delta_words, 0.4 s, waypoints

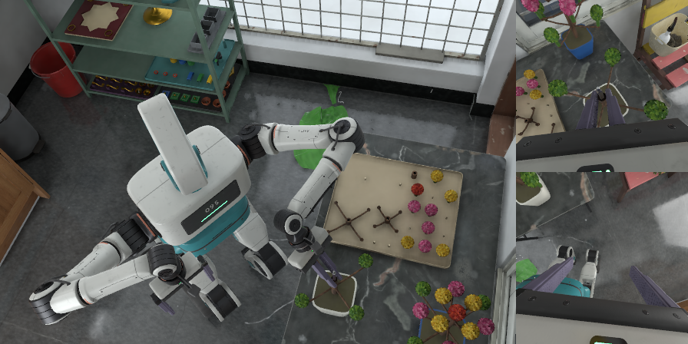R -372 1342 425, 0 100 0, -77 0 -64, 128. L 24 1458 485, 44 82 -36, -64 0 -77, 17. Base. Camera 1671, -12 85 51, 99 14 0

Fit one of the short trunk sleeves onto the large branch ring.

R right 0 L down 25 open 15 B500500500
